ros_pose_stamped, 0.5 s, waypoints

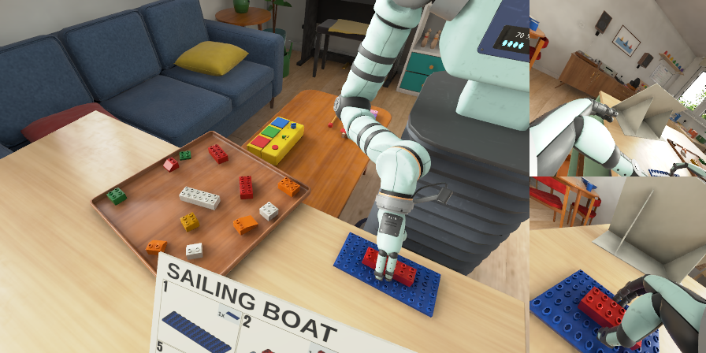R 382 -78 26, 1 24 -97, 100 -1 1, 42, tips 13 12 104, 17 66 105, 3 66 105. L 362 279 153, 10 -98 -16, -99 -11 5, 81, tips 13 10 103, 18 -89 104, 3 -89 105. Base. Camera 754 -138 549, -61 -38 -70, -53 85 0
right_pose: {position: {x: 0.3819, y: -0.0777, z: 0.0261}, orientation: {x: -0.704, y: -0.700, z: -0.087, w: 0.080}}
right_gripper: {position: 0.0418}
right_thumb: {thumb_x: 0.0126, thumb_y: 0.0120, thumb_z: 0.1043}
right_index: {index_x: 0.0175, index_y: 0.0663, index_z: 0.1053}
right_middle: {middle_x: 0.0034, middle_y: 0.0665, middle_z: 0.1049}
left_pose: {position: {x: 0.3617, y: 0.2789, z: 0.1526}, orientation: {x: 0.576, y: -0.496, z: 0.472, w: 0.446}}
left_gripper: {position: 0.0806}
left_thumb: {thumb_x: 0.0127, thumb_y: 0.0103, thumb_z: 0.1033}
left_index: {index_x: 0.0178, index_y: -0.0890, index_z: 0.1043}
left_middle: {middle_x: 0.0034, middle_y: -0.0895, middle_z: 0.1053}
base: {forward: 0.0000, left: 0.0000, turn_left: 0.000}

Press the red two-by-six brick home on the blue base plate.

right_pose: {position: {x: 0.3818, y: -0.0784, z: 0.0326}, orientation: {x: -0.704, y: -0.700, z: -0.087, w: 0.080}}
right_gripper: {position: 0.0422}
right_thumb: {thumb_x: 0.0126, thumb_y: 0.0122, thumb_z: 0.1043}
right_index: {index_x: 0.0174, index_y: 0.0664, index_z: 0.1053}
right_middle: {middle_x: 0.0035, middle_y: 0.0666, middle_z: 0.1049}
left_pose: {position: {x: 0.3617, y: 0.2790, z: 0.1525}, orientation: {x: 0.576, y: -0.496, z: 0.472, w: 0.446}}
base: {forward: 0.0000, left: -0.0001, turn_left: 0.000}
